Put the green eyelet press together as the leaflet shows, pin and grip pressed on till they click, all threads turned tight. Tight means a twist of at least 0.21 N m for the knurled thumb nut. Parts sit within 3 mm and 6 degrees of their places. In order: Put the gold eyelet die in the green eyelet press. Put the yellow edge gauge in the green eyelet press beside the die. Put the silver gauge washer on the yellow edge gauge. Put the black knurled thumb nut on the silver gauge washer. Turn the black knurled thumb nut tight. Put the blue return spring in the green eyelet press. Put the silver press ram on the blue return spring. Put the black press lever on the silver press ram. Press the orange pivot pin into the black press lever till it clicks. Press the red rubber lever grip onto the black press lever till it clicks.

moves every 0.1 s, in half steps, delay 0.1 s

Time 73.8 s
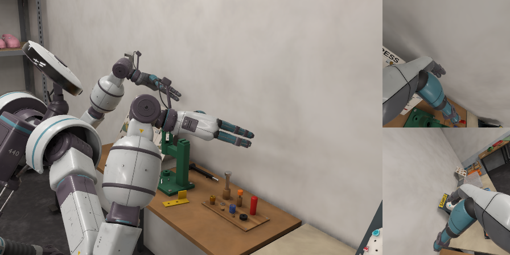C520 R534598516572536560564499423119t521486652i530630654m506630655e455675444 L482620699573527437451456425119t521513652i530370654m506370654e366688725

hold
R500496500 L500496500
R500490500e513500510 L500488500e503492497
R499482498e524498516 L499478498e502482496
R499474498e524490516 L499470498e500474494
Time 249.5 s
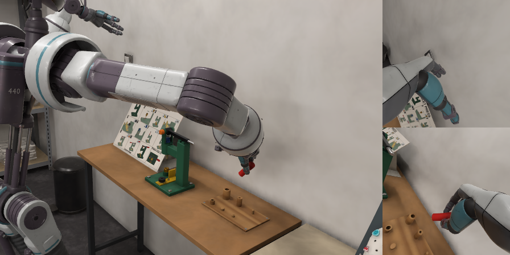C520 R564662596513593533530464588007t522539653i526577655m509556579e512562467 L411553768596527490503455411119t521514652i530370654m506370654e305618706

R461482507524510529500e486504480
R457486508526510528500e486508480
R455488509528510526500
R447504508526510528500
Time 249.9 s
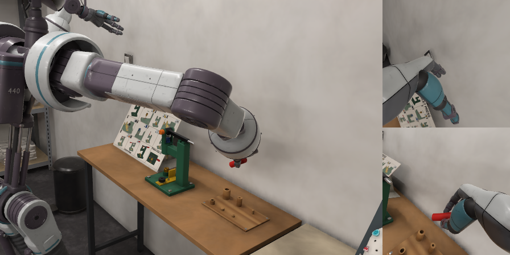C520 R556658598499588547543457580007t522539653i526577655m509556579e510563463 L411551768596527490503456410119t521514652i530370654m506370654e305617706

R445502515526510528500
R442500518528510526500t506527490
R435500519529510525500
R433494520528512524500
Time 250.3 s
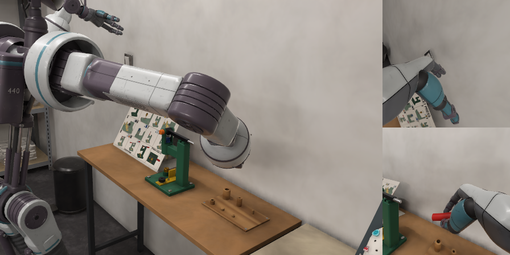C520 R544658601487576564557453567007t522539653i526577655m509556579e509565463 L411553768596527490504455411119t521514652i530370654m506370654e305618705

R433488523527510522500
R432482528525508521500
R441486532519506516500
R457494533509504508500
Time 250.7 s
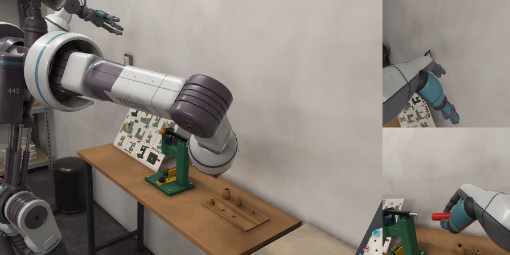C520 R529654607481559579570452553007t523539653i526577655m509556579e511567465 L411553768596527490504455411119t521514652i530370654m506370654e305618705

R477500525
R489500512
hold
hold
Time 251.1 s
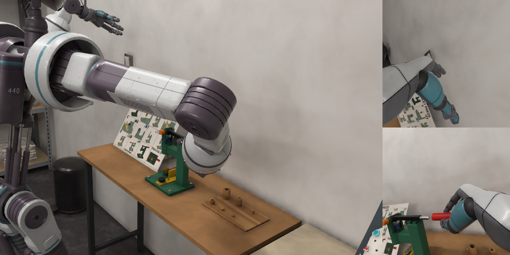C520 R523654612481555581573452550007t523539653i526577655m509556579e513569468 L411553768596527490504455411119t521514652i530370654m506370654e305618706

R500500500
hold
hold
hold
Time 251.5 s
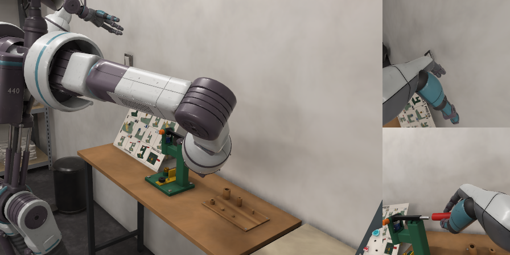C520 R523653612480555581572452550007t523539653i526577655m509556579e513569468 L411553768596527490504455411119t521514652i530370654m506370654e305618705

hold
R491500502500498500500
R481500505500496503500
R481500508
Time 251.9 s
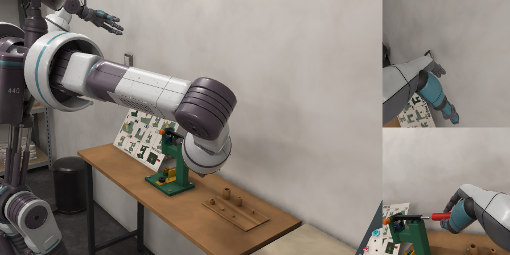C520 R522653612480555581572452550007t523539653i526577655m509556579e513569468 L411553768596527490504455411119t521514652i530370654m506370654e305618705

R488500510
R491500511
R491500511
hold
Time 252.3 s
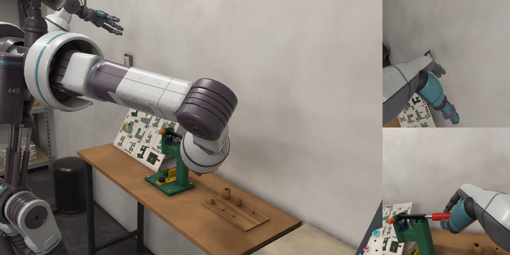C520 R519654615478555581572453551007t523539653i526577655m509556579e514570469 L411553768596527490504455411119t521514652i530370654m506370654e305618705

hold
hold
R502498496
R506498492
R511500488
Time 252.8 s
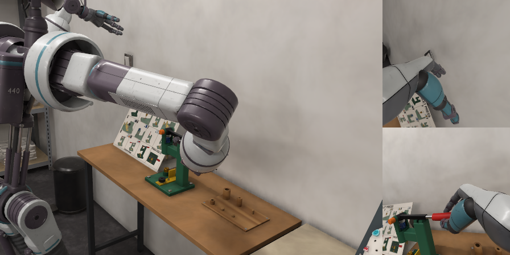C520 R519653615478555581572453551007t523539653i526577655m509556579e514570469 L411553768596527490504455411119t521514652i530370654m506370654e305618705

R513500484
R513500484e491500486
R511500488
hold
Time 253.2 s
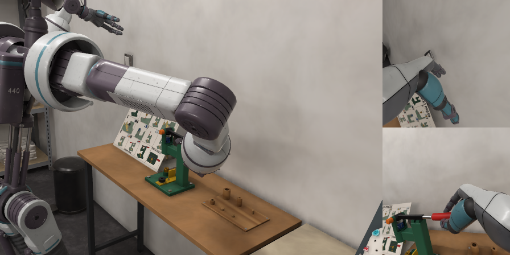C520 R521654611478555581572453551007t523539653i526577655m509556579e512569467 L411553768596527490504455411119t521514652i530370654m506370654e305618706

R502496499
hold
hold
hold
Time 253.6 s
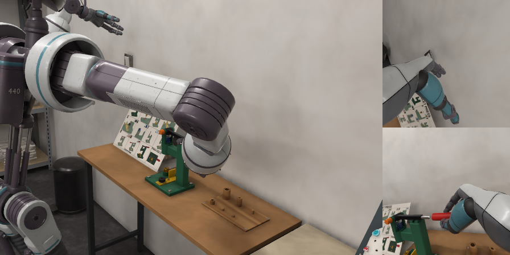C520 R522653611478555581572453551007t523539653i526577655m509556579e512569466 L411553768596527490504455411119t521514652i530370654m506370654e305618706

R491500505499502498500
R485500510
R483500511499502498500
R489500512
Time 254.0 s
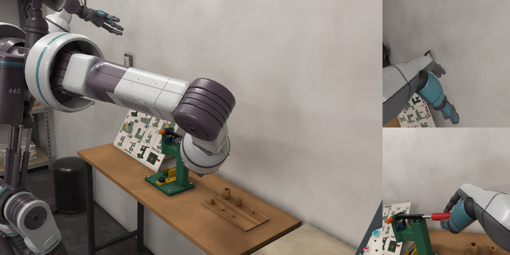C520 R520653612479555581572453551007t523539653i526577655m509556579e513569467 L411553768596527490504455411119t521514652i530370654m506370654e305618706

R491500511
R492500509
hold
Rt506527490
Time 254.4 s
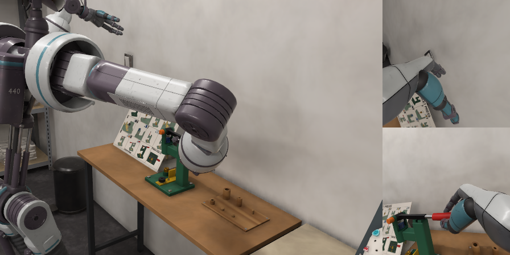C520 R519653614480556581573453550007t523539653i525577655m509556579e513570468 L411553768596527490504455411119t521514652i530370654m506370654e305618706

hold
hold
R497500503
R500500497
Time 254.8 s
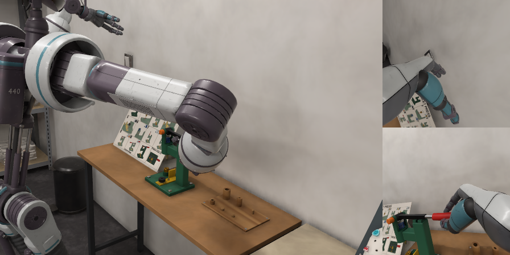C520 R519653614480556581573453550007t523539653i525577655m509556579e513570468 L411553768596527490504455411119t521514652i530370654m506370654e305618706

R506500492
R511500488
R513500484
R511500485
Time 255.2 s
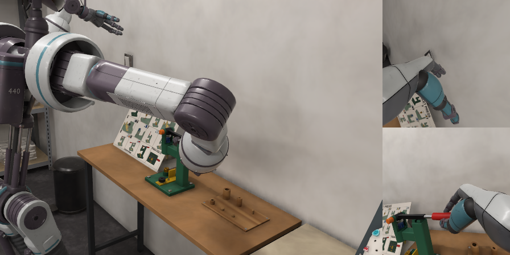C520 R520653612480556581572453550007t525539653i526577655m509556579e512569467 L411553768596527490504455411119t521514652i530370654m506370654e305618706

hold
hold
hold
hold
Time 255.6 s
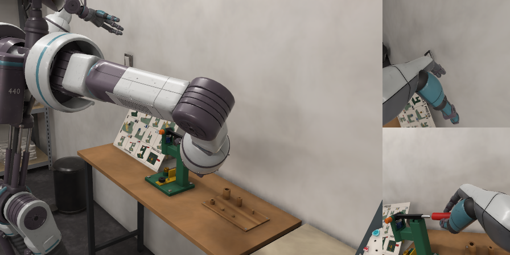C520 R521653610480556581572453550007t525539653i526577655m509556579e512569466 L411553768596527490504455411119t521514652i530370654m506370654e305618706

hold
hold
R501502507499498498500
R501502517497496497500
R498502520497496497500
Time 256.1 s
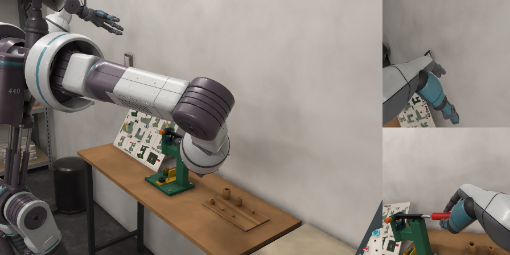C520 R521654611480556580571453551007t525539653i526577655m509556579e513569467 L411553768596527490504455411119t521514652i530370654m506370654e305618706

R496502517496498498500
R493500514
R492498509
R492500506
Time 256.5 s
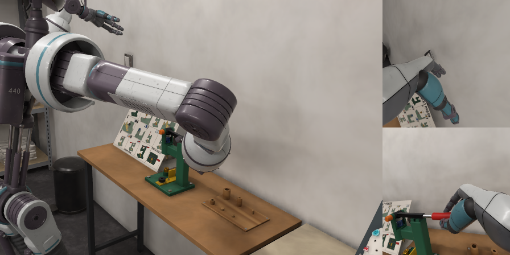C520 R520654615479558579570453553007t525539653i526577655m509556579e514570468 L411553768596527490504455411119t521514652i530370654m506370654e305618706

R491500508
R492500509
hold
hold
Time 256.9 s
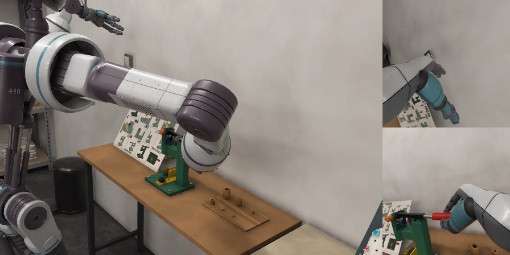C520 R520654615480558579570453553007t523539653i525577655m509556579e514570469 L411552767596527490504456411119t521514652i530370654m506370654e305618706

hold
R497500503
R499500498
R505500493
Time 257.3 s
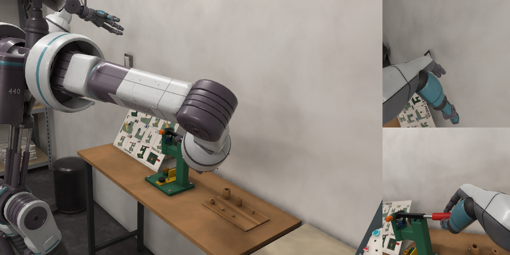C520 R520654615479558579570453553007t524539653i525577655m509556579e514570469 L411553768596527490504455411119t521514652i530370654m506370654e305618706

R509500489
R511500485
R511500485
hold
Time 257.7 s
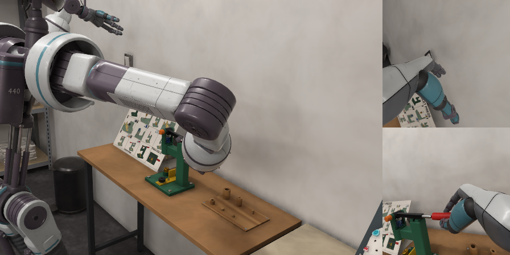C520 R522654613479558579570453553007t525539653i526577655m509556579e512569467 L411553768596527490504455411119t521514652i530370654m506370654e305618706

Rt503527491
hold
hold
R500500500
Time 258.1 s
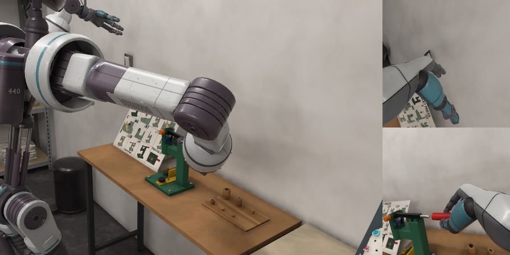C520 R522654612479558579570453553007t524539653i526577655m509556579e512569467 L411553768596527490504455411119t521514652i530370654m506370654e305618706

hold
hold
R491500505
R485498510500498500500
R485498513
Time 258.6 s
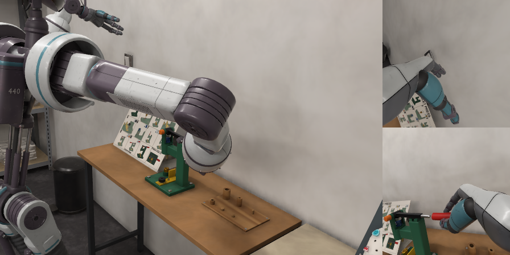C520 R521654613479558579570453553007t524539653i526577655m509556579e513569467 L411553768596527490504455411119t521514652i530370654m506370654e305618706

R488500513
R491500511
R494500508
R497500505
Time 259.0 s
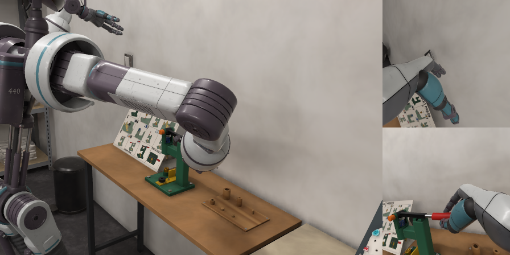C520 R519654615479558579570453554007t524539653i526577655m509556579e514570469 L411553768596527490504455411119t521514652i530370654m506370654e305618706

hold
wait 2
R495500510
R490500519
R484500527
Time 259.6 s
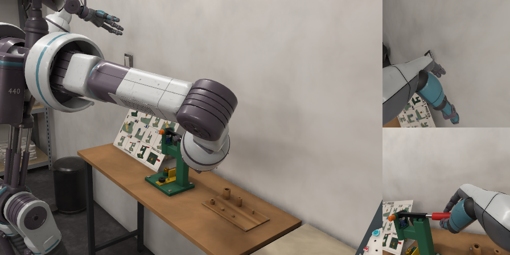C520 R518654617479558579570453554007t524539653i526577655m509556579e515571470 L411553768596527490504455411119t521514652i530370654m506370654e305618706

R482500528
R485500523
R487500519
R489500515
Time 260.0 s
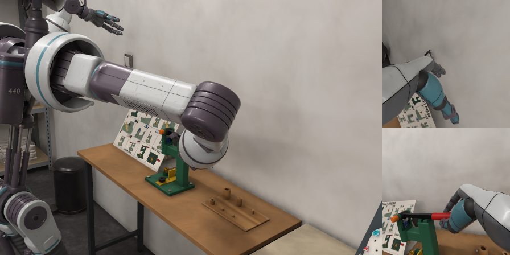C520 R515654622479558579570453554007t524539653i526577655m509556579e517573473 L411553768596527490504455411119t521514652i530370654m506370654e305618706

R484502519
R481502521
R479502525t502527490
hold
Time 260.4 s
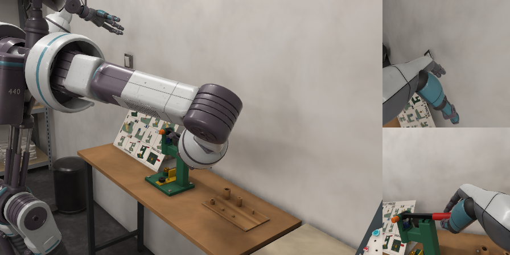C520 R514653622479558579570453553007t521540653i525577655m509556579e518573474 L412552767596527490504456410119t521514652i530370654m506370654e305618706

R486502520
R493504511
R503504500
R506504498
